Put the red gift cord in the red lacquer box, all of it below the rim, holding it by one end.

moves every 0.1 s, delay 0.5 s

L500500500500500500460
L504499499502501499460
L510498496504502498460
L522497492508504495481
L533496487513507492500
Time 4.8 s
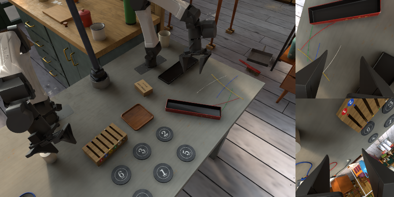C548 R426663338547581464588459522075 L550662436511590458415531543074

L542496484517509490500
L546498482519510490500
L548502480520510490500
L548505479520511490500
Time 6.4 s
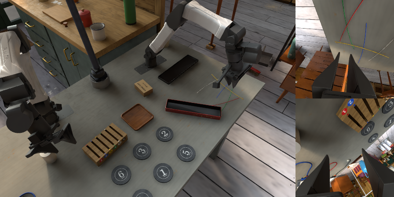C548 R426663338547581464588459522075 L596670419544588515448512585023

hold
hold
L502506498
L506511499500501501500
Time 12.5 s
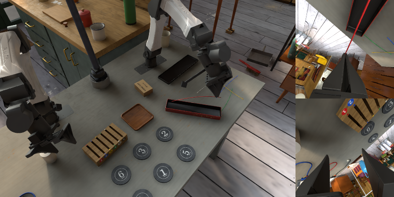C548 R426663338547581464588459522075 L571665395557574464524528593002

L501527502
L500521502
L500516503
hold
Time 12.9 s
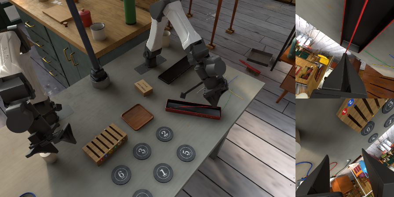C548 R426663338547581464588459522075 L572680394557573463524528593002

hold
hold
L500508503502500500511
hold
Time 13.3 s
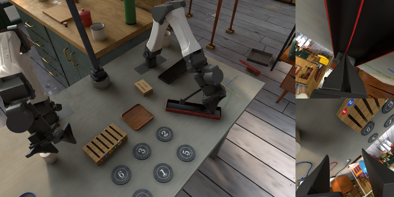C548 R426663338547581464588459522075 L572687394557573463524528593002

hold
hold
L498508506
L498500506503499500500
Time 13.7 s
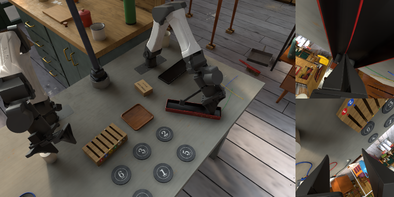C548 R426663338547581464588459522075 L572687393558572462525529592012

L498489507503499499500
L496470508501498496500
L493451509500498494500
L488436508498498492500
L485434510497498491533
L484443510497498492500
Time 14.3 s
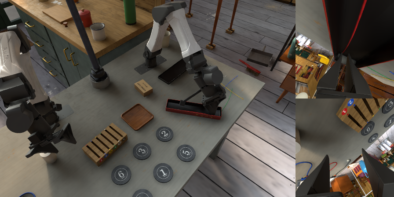C548 R426663338547581464588459522075 L572687394558572463525528593012

L486456508497498494500
L491473505
L495484502
hold
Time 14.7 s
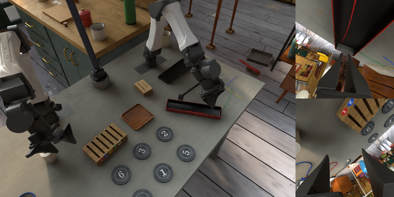C548 R426663338547581464588459522075 L569673397563570465524525594013

hold
hold
hold
hold
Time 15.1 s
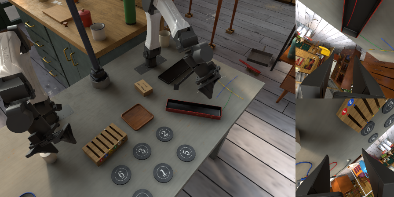C548 R426663338547581464588459522075 L564662400567565465524526594046

hold
hold
hold
hold
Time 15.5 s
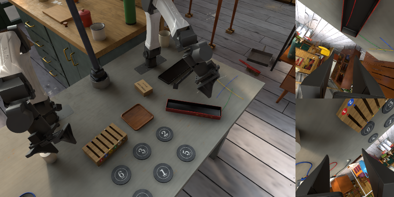C548 R426663338547581464588459522075 L564662401567566465524525594046

hold
hold
hold
hold
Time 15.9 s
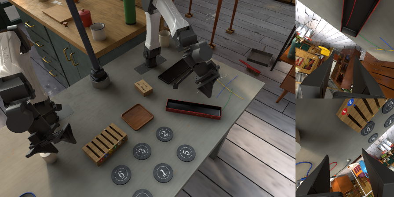C548 R426663338547581464588459522075 L564662401567566465524525594046

done
